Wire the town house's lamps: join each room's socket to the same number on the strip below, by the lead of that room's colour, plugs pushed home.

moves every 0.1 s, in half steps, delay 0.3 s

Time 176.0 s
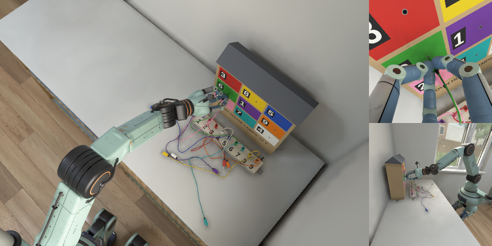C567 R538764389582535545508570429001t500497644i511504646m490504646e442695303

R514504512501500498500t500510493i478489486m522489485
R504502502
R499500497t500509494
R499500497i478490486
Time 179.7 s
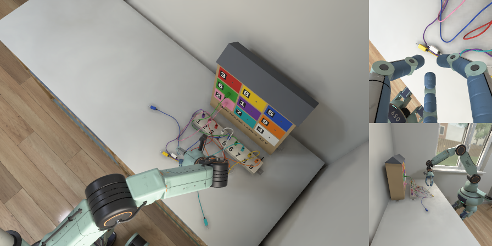C567 R501794341455578543563562454022t500482646i517509647m483509646e459695285

R494510504
hold
hold
R469506516
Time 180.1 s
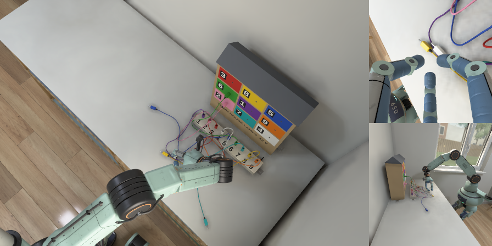C567 R497804343441572537561570462022t500482646i517509647m483509646e469708291

R438516534
R425518541
R432520537
R454526524
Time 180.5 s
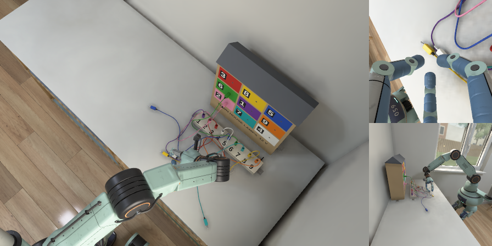C567 R492805345441572537561570462022t500482646i517509647m483509646e468707292

R480530512
R495526504
R500518500
R504508488
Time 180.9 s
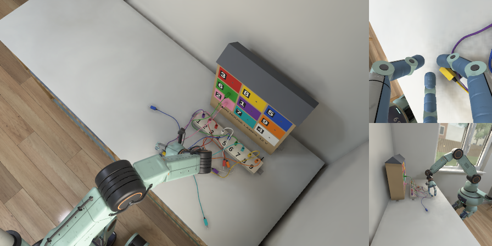C567 R480810352441572537561569462022t500482646i517509647m483509646e462704296

R507506477i500503501m500503501
R510504471i500505501m499505502
R511502474
R509502482i500507501m497507502
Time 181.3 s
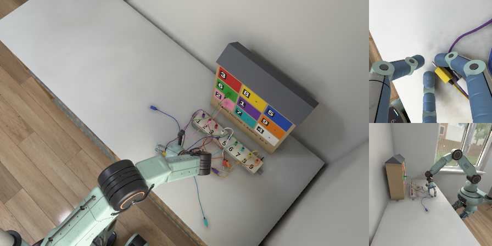C567 R480813351441572537561570462019t500482646i517505646m485506645e464706297

R508504488i500507501m497507502
Ri500508501m497508503
Ri500509502m496509503
Ri500510502
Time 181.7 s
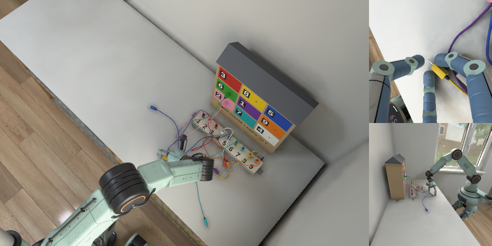C567 R482813347441572537561570462018t500481646i517506646m485506645e465706295

Rm495510503
Ri501510502
Ri501511502m495511503
hold
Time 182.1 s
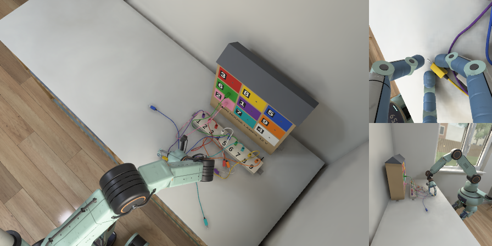C567 R482813346441572537561570462019t500481646i516507646m485507645e465706294

Ri501511502m494511504
R505506498i501512503m494512504
R508506497
R514506494i502512503m494512504
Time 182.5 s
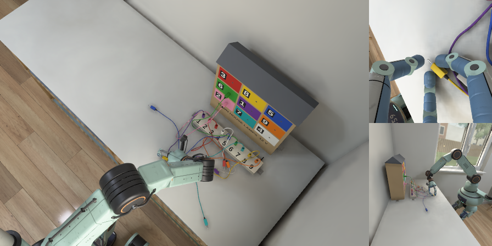C567 R482813346441572537561570462019t500481646i516507646m485507646e465706294

R521508490m494513503
R516508490
Ri504512503
Rm495513503
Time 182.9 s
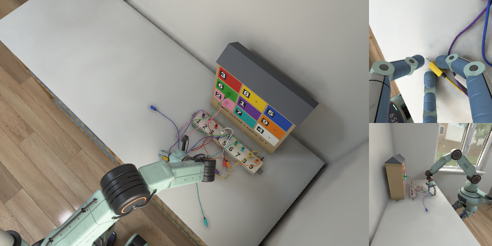C567 R484812346441572537561570462020t500481646i515509646m484508647e465706294

Ri505512503m495514503
Rt500504500i498505502m501506502
R503510499t500505500i497500501m504501501
R504512500i496498500m504499500
R502512501t500505500i495498500m506499500
Rt500505500i495500500m505500500
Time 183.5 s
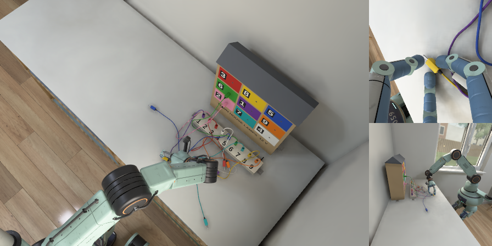C567 R485812345441572537561570462020t500482646i515509646m483508646e466707294

Rt500505500i500503501m501504501
Rt500503500
R499494502t500506497i491498497m509499497
R499480502t500512493i483494491m517494491
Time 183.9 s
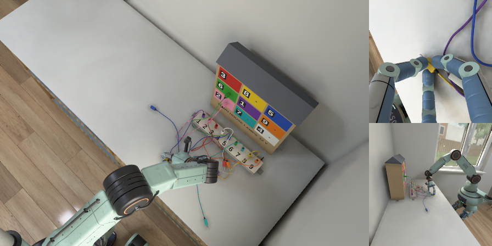C567 R486813345441572537561570462008t500488647i511503646m487503646e467707294

R500454500t500516490i476488485m524489485
R499434497
R499450497t500510494i478490485m522491486
R500482500
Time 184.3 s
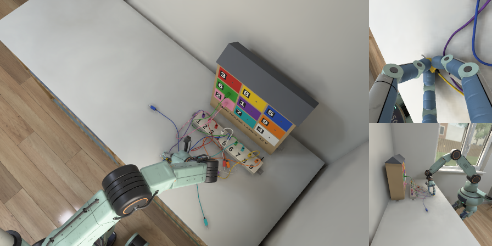C567 R486812345441572537561570462004t500494645i510504646m488504646e466706294

hold
hold
Rt500496505i500504501m499504501
R501498498
